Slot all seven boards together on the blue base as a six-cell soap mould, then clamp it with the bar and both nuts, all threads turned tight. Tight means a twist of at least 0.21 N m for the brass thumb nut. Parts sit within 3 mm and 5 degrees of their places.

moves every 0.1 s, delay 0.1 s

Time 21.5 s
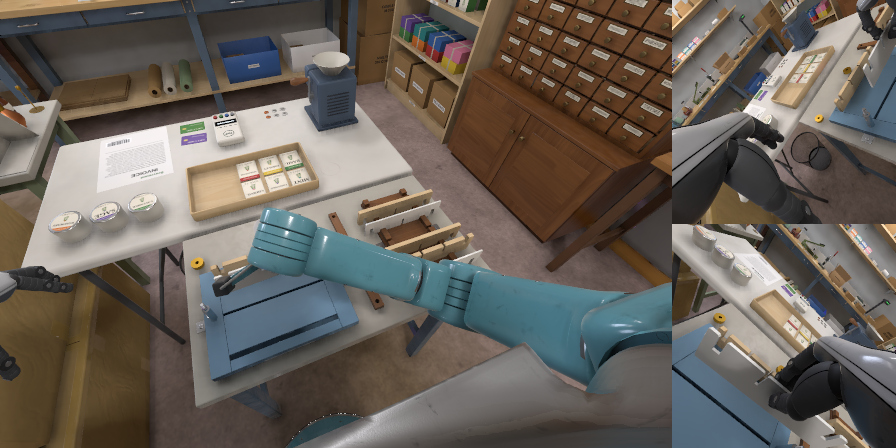C552 R471617318501600501463500593000t515539624i524552626m507553625e547598293 L397599282499600500503500400096t515512623i521394624m504394625e401597203

R495532497
R500531500
R500526500
R500515500
hold
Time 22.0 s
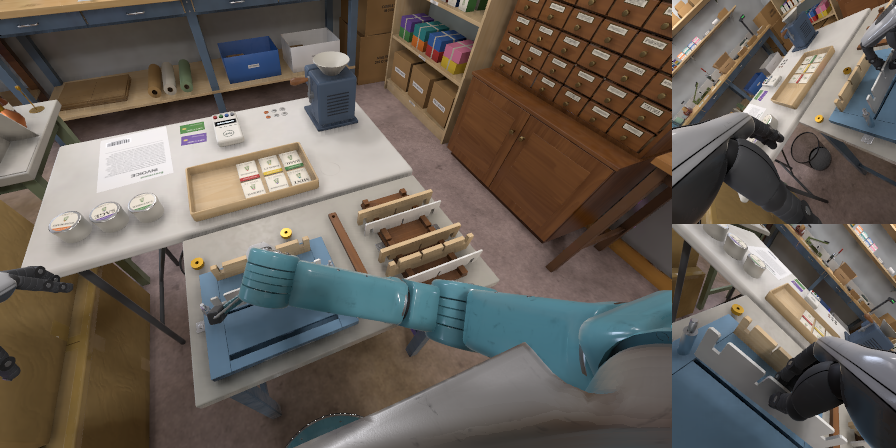C552 R467631316501600500463500593000t515539624i524552626m507553625e547601288 L397599282499600500503500400096t515512623i521394624m504394625e401597203

hold
hold
R500505499503502502500
R501511498506503503500
R501512498505503502500e505503496
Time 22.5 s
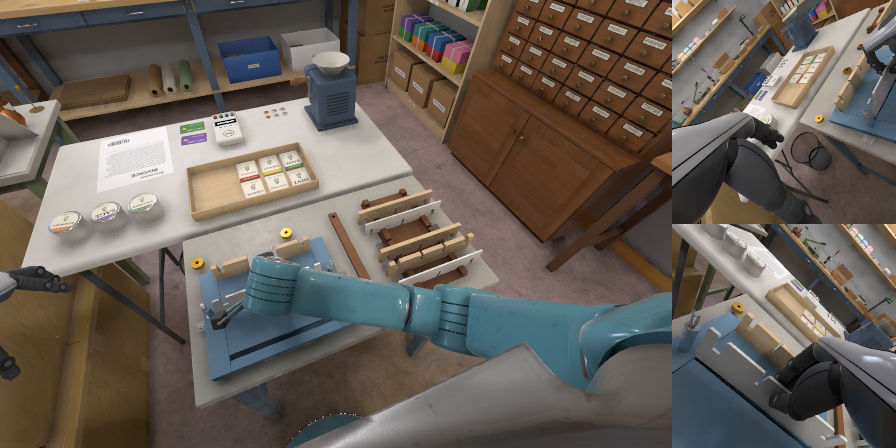C552 R467635316499600503465496593000t515539624i524552626m507553625e548602287 L397599282499600500503500400096t515512623i521394624m504394625e401597203

R500509499
R500507501
R500506500
hold
R500503499
